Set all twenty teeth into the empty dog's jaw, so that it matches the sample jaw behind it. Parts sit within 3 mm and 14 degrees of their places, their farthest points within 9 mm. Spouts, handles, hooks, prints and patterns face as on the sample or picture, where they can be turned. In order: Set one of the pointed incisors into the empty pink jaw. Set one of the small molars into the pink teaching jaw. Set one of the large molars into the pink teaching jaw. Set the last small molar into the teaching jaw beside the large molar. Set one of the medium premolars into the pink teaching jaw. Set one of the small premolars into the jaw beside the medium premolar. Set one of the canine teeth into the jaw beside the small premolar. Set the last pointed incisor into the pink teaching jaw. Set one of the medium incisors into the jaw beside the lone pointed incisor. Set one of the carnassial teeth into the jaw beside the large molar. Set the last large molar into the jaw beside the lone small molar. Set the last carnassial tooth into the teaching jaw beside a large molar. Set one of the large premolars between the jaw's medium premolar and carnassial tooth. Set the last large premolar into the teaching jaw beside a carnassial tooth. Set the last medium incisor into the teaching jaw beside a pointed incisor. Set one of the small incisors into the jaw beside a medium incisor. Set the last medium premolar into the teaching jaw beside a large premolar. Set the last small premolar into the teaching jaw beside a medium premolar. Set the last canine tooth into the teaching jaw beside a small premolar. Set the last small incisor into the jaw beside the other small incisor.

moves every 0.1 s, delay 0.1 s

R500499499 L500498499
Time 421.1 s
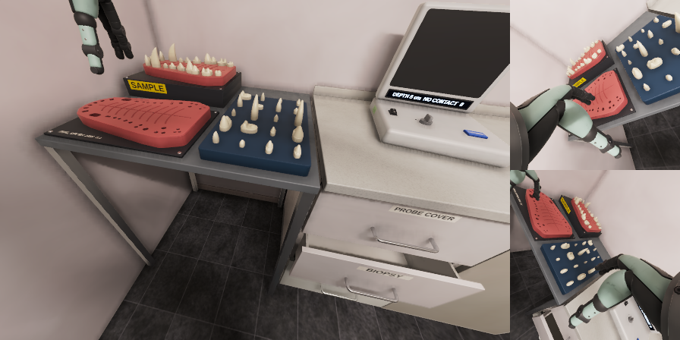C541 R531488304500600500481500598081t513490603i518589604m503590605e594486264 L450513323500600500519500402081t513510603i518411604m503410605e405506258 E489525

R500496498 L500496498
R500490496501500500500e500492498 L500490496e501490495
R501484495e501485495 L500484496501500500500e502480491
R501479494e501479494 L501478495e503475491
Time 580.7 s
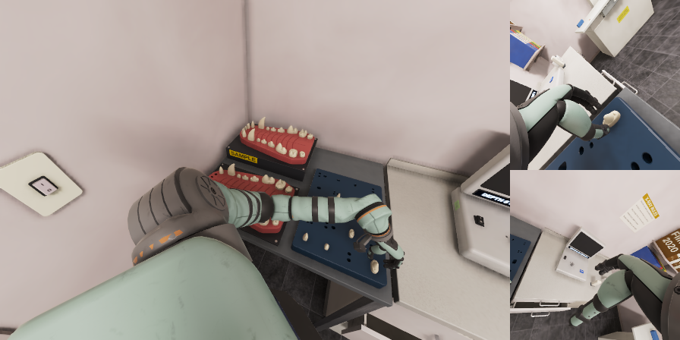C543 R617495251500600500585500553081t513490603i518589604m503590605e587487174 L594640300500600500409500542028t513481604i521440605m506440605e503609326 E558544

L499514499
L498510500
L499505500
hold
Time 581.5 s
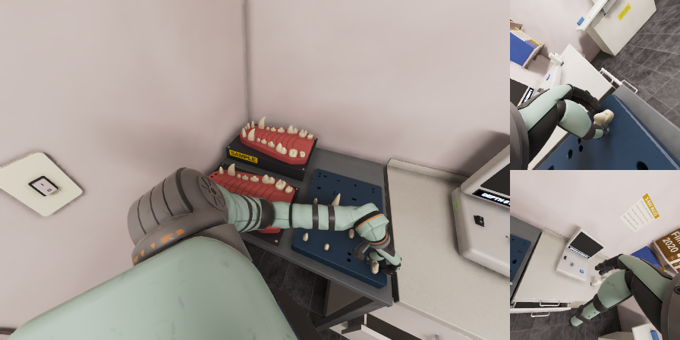C543 R617495251500600500585500553081t513490603i518589604m503590605e587487174 L594647299500600500409500542028t513481604i521440605m506440605e503611322 E558544

L498500500i500504500m500505500
Lt500496500i500504500m500505500
L499499500t500496500i500504500m500505500
Li500504500m500505500
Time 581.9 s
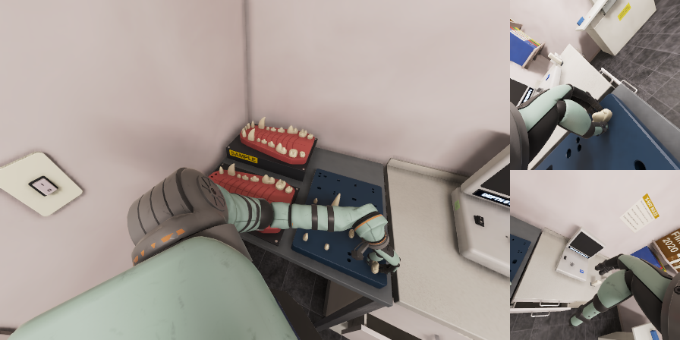C543 R617495251500600500585500553081t513490603i518589604m503590605e587487174 L594647299500600500409500542017t513476604i520445605m506446605e502611321 E558544

Lt500501500i500505500m500500499
L499498499t500497499i500501500m500502499
L499493499t501492498i499502499m499504498
L498487500t501487496i499502498m499506498
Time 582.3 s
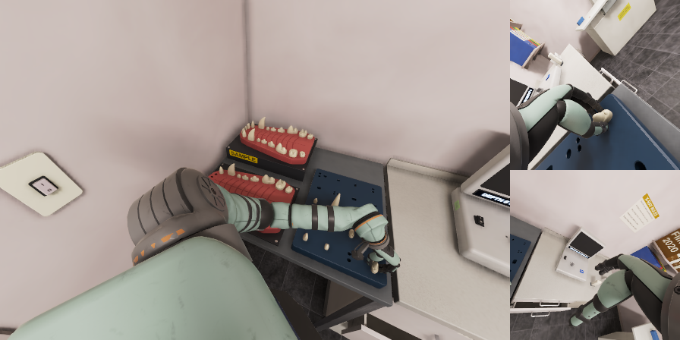C543 R617495251500600500585500553081t513490603i518589604m503590605e587487174 L594647299500600500409500542016t513476605i520448606m506448605e502611322 E558544

L497480501i499504498
L495474502500502500500
L483476508500508500500m500506498
L471480514500514500500
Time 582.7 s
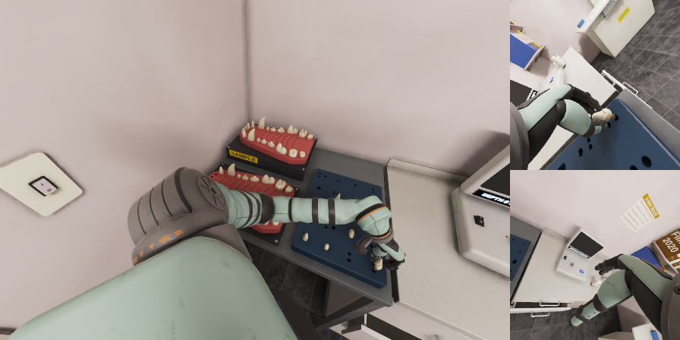C543 R617495251500600500585500553081t513490603i518589604m503590605e587487174 L592638300500600500410500544014t513474604i520447605m505448605e503609325 E558544

L464487518500517500500t500490497
L461492520500519500500
L460494521500519501500
L460496520500519501500
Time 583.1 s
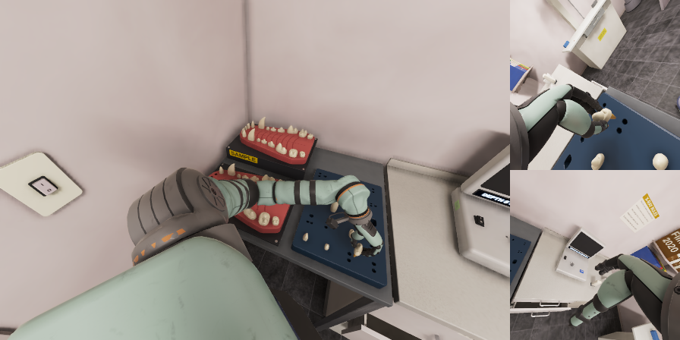C543 R617494251500600500585500553081t513490603i518589604m503590605e587487174 L577633308501600501425500566014t513474604i520447605m505448605e492605335 E558544

L461496519499519501500
L461496520500519501500
L461496520500519501500
L461496519500519501500
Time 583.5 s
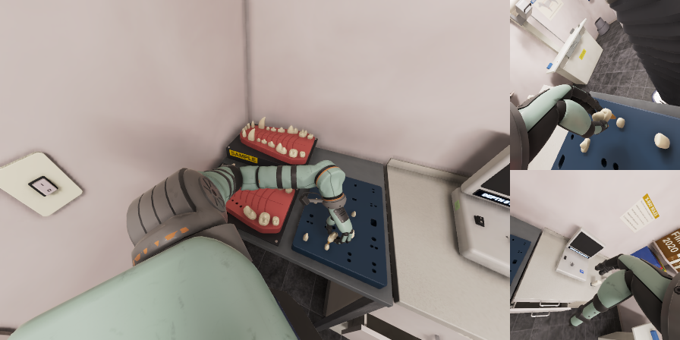C543 R617495251500600500585500553081t513490603i518589604m503590605e587487174 L560631316501600501446500584014t513474604i520447605m505448605e479598343 E558544

L460496519500519501500
L460496520500519501500
L461497520500519501500
L461496519500519501500
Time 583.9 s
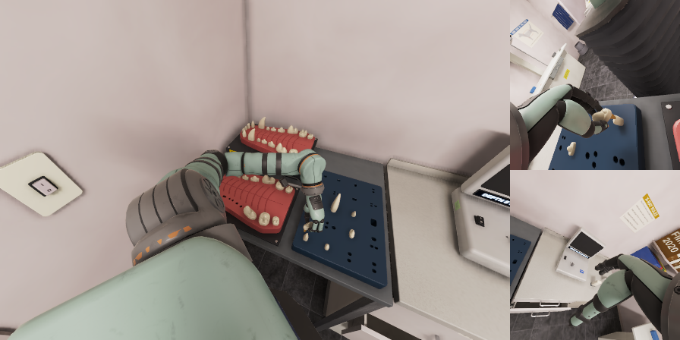C543 R617494251500600500585500553081t513490603i518589604m503590605e587487174 L543630325500600501473499596014t513474604i520447605m505448605e468589349 E558544

L461496519500519501500
L461496520500520500500e479477505
L460496520500519500500e481476504
L460496519500519501500
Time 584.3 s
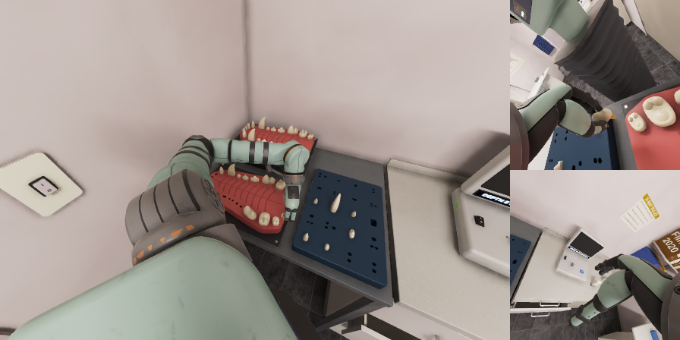C543 R617495251500600500585500553081t513490603i518589604m503590605e587487174 L526629334501600500501500600014t513474604i520447605m505448605e458578352 E558544

L461496519500519501500
L461496519500519501500
L461496519500519501500
L461496519500519501500
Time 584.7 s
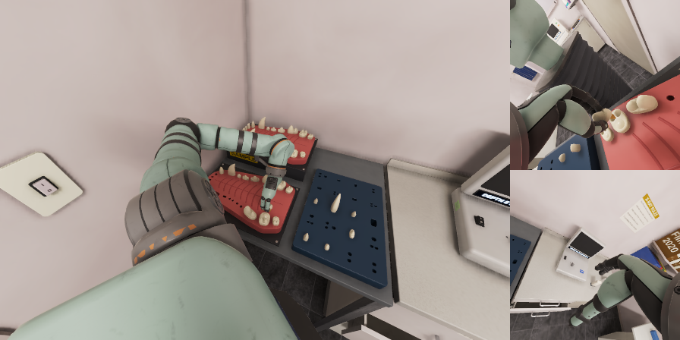C543 R617495251500600500585500553081t513490603i518589604m503590605e588487174 L509627342501600500530500596014t513474604i520447605m505448605e451565353 E558544

L460498519501519501500
L461500518501519501500
L465505517500517501500
L470510514500514501500
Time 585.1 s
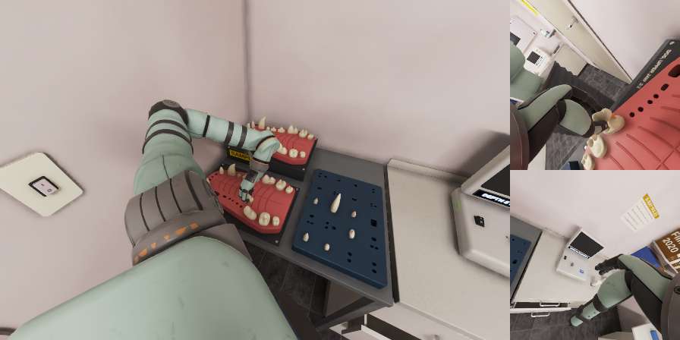C543 R617495251500600500585500553081t513490603i518589604m503590605e588487174 L492628351501600500555500583014t513474604i520447605m505448605e445553352 E558544

L479514509501510500500
L488516505501507500500
L494513502
L498509500
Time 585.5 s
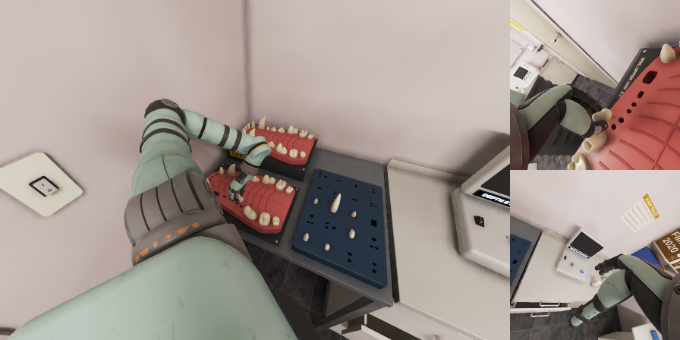C543 R617495251500600500585500553081t513490603i518589604m503590605e588487174 L484635355500600500566500575014t513474604i520447605m505448605e444552352 E558544

L500504498
L500500498
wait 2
Lt499490497
hold
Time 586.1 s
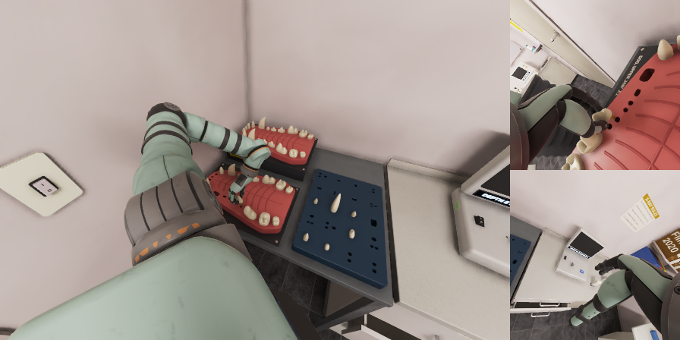C543 R617495251500600500585500553081t513490603i518589604m503590605e588487174 L484637355500600500566500575014t513474604i520447605m505448605e444554352 E558544

L499499499500501500500t500485495i499508498m500509496
L500500499t501480493i499510497m499511495
L500502498500501500500
L500505498500502500500
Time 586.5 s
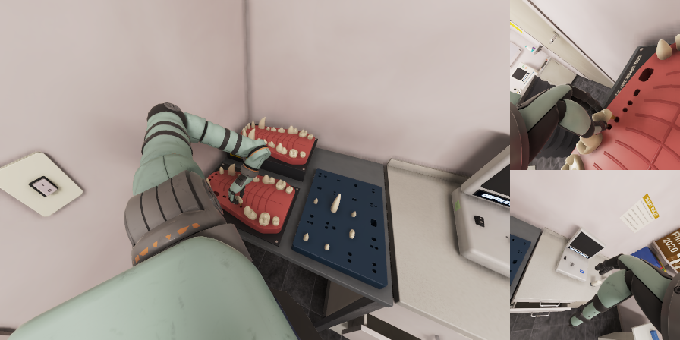C543 R617495251500600500585500553081t513490603i518589604m503590605e588487174 L484637355500600500567500575013t512474604i520448605m506448605e445555352 E558544

L500508499
L500511499
L499511498
L499510498
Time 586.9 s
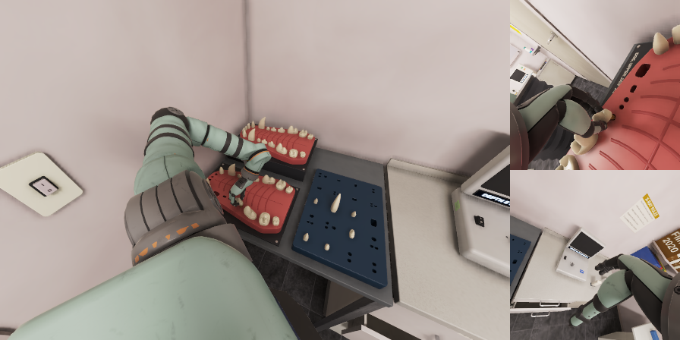C543 R617495251500600500585500553081t513490603i518589604m503590605e588487174 L484641355500600500568500573013t512474604i520448605m505449605e445558352 E558544

L499509498
L499508498
L499505498
hold
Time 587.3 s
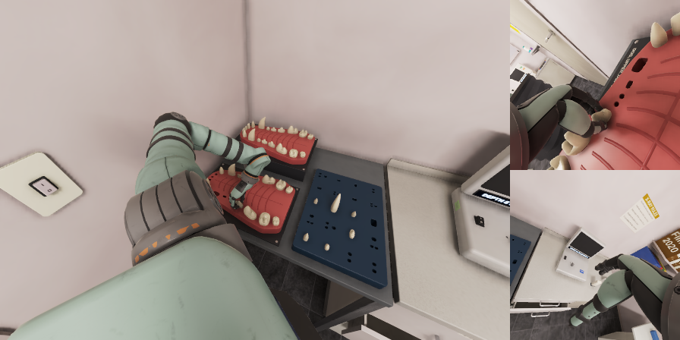C543 R617495251500600500585500553081t513490603i518589604m503590605e588487174 L484645355500600500568500573013t512474604i520448605m505449605e446561352 E558544

hold
hold
L500503499t502484495i499506498m500508497
L500502499t501495498i500502499m500503499
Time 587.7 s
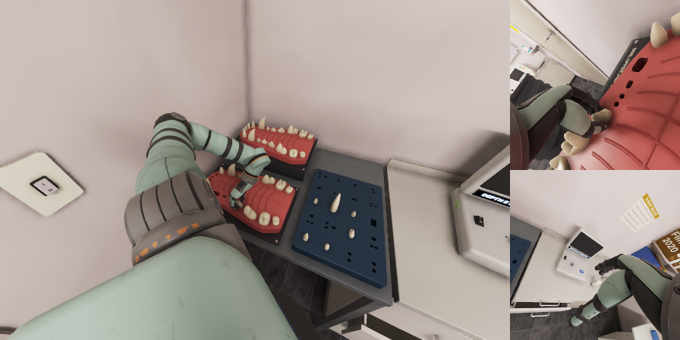C543 R617495251500600500585500553081t513490603i518589604m503590605e588487174 L484645355500600500568500573013t512474604i520449604m505449605e446561352 E558544

L500501499t500501500i500499500m500499500
L500500499t500501500i500499500
L500499499t500501500i500498500m500498500
L500497499t500502500i500497500m500498500
L500493499t500505500i500494500m500494500
L500487498t500505500m500494500
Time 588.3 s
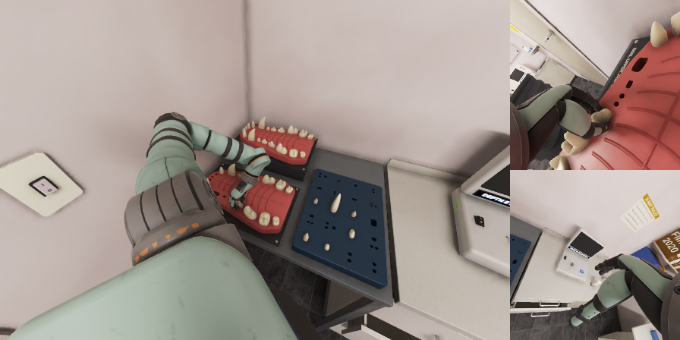C543 R617495251500600500585500553081t513490603i518589604m503590605e588487174 L484645355500600500568500573018t512477604i520446604m505447605e446561352 E558544

L501480497500501500500t501503500i500497501
L504475495500503500500
L514476490500509500500i500499500
L524481486500514500500i500499500
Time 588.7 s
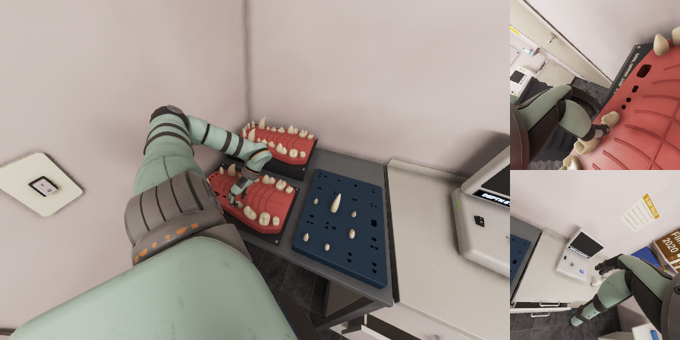C543 R617495251500600500585500553081t513490603i518589604m503590605e588487173 L485638354500600500570500572027t512481604i520441605m505441605e445556352 E558544

L529487483500517500500
L530492482500518500500
L530495481500518500500
L530497481500518500500
